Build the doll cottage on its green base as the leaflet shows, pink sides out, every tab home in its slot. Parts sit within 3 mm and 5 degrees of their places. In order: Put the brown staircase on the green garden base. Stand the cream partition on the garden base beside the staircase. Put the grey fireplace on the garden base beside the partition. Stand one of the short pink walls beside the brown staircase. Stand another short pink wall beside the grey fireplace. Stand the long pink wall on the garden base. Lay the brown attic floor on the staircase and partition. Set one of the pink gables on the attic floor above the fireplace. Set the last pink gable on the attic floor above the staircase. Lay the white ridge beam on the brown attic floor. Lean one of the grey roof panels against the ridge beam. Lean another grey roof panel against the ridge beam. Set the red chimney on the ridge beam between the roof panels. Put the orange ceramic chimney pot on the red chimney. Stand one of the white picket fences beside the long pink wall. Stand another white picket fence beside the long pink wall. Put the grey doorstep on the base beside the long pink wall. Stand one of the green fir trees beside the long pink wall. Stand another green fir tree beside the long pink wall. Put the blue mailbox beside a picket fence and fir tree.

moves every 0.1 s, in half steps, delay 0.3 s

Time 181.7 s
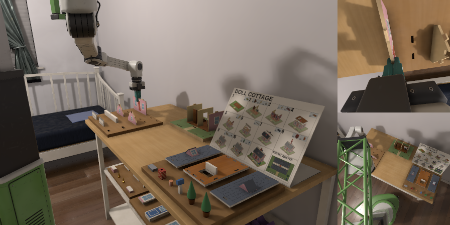C517 R447606674500600500415500448005e397522613

R504466495e484478505
R517454482
R535452466
R556458446
R570466432
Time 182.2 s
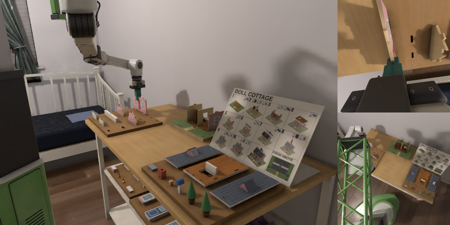C517 R448601673500600501415500448005e394518614

R578476422e516494506
R582482420e526496507
R582486420e533498507
R582488420
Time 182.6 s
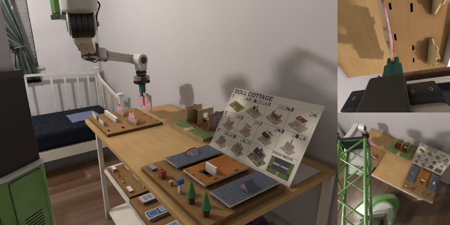C517 R461593661500600501415500448005e395516615

R582488420
R583488419
R583490419
R582490420499502498500e563502503
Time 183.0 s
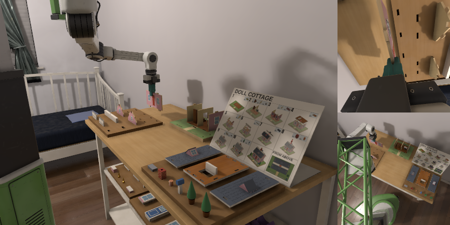C517 R478590644500600501415500448005e403517616

R582490420e569498501
R582488420
R582490420
R582492420
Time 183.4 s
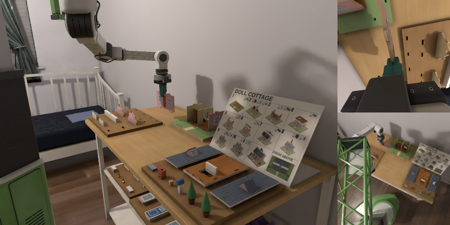C517 R496588626500600500414500448005e417518617

R582496420
R583504421e590500478
R580520425500500500500
R576532433
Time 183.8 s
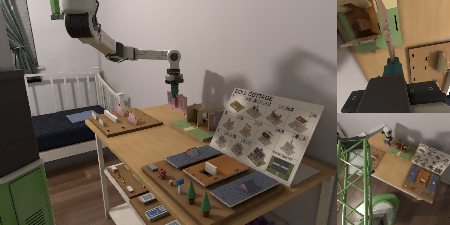C517 R514587609500600500414500448005e434519614

R560546450
R542554469
R524548485
R511532495
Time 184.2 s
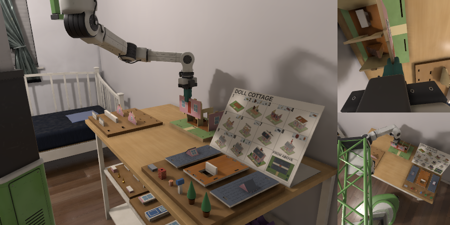C517 R530592594499600500414500448005e451522607

R503516501
hold
hold
R500498500
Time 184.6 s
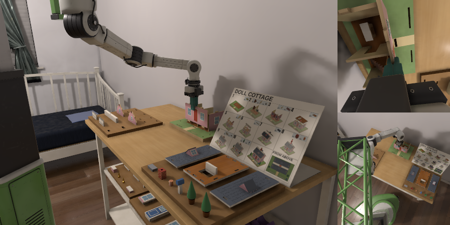C517 R535601591500600500414500448005e455526603

hold
R503498501
R506498501
hold
R501502502
R500508500
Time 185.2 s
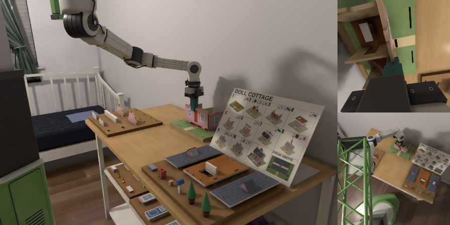C517 R535601591500600500414500448005e455525603

R500516500
R500518500
R500518500
R500512500
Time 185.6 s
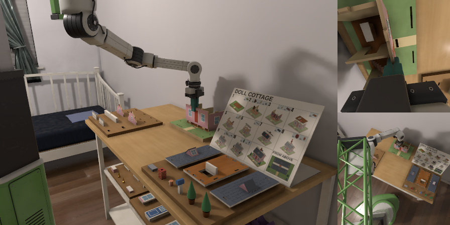C517 R536603591500600500414500448005e456526602

hold
hold
R500502500500500500515
hold
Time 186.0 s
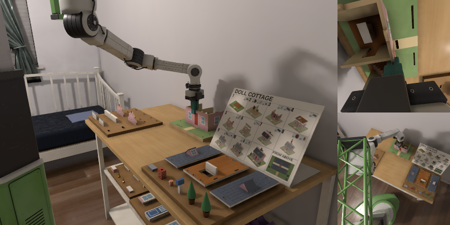C517 R536605591500600500414500448005e456527601

hold
hold
hold
hold
hold
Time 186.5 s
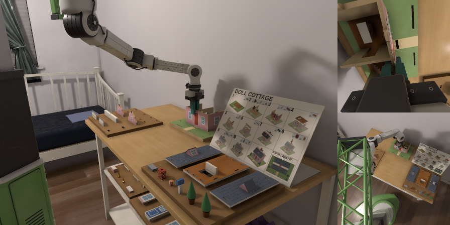C517 R536606591500600500414500448020e456528601

hold
hold
R499476498e499484510
R501450497e499472517
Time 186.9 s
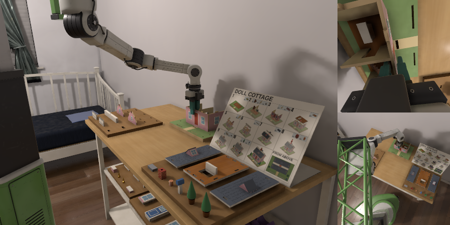C517 R536606591500600500414500448020e456528601

R501428487e497466518
R500424469e502468515
R500442436
R501470405
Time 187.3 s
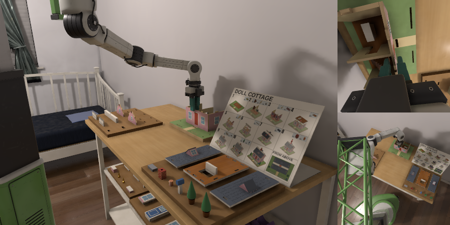C517 R536597590500600500414500448020e456523604

R504492386
R503502385500500500512
R503508385e541512464
R503512385e544512460
